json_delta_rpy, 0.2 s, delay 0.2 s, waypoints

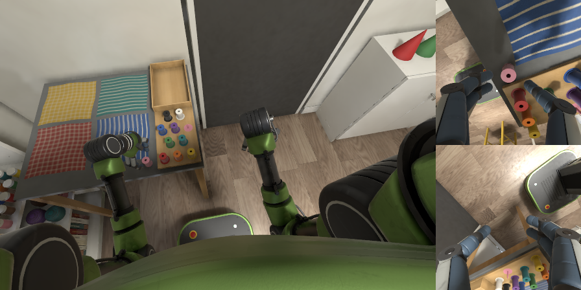R 418 -202 133, 0 0 -100, -87 50 0, 60, tips 0 -39 145, 12 38 146, -12 38 146. L 448 233 80, 1 0 -100, 88 -48 1, 53, tips 0 36 146, 12 -34 147, -12 -34 146. Base. Camera 93 -11 808, 43 -8 -90, -18 -98 0

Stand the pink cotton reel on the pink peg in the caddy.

{"right": {"position": {"x": -0.1, "y": 0.4, "z": 0.1}, "rotation": {"roll": 0.4, "pitch": 0.0, "yaw": -0.3}, "grip": 0.48, "thumb": {"thumb_x": 0.0, "thumb_y": -0.6, "thumb_z": -0.2}, "index": {"index_x": 0.0, "index_y": 0.6, "index_z": 0.0}, "middle": {"middle_x": 0.0, "middle_y": 0.6, "middle_z": 0.0}}, "left": {"position": {"x": 0.6, "y": 0.0, "z": -11.9}, "rotation": {"roll": 0.1, "pitch": 0.0, "yaw": 0.0}, "thumb": {"thumb_x": 0.0, "thumb_y": 0.3, "thumb_z": 0.0}, "index": {"index_x": 0.0, "index_y": -0.3, "index_z": 0.0}, "middle": {"middle_x": 0.0, "middle_y": -0.6, "middle_z": 0.8}}, "base": {"forward": 0.1, "left": 0.4, "turn_left": -0.1}}
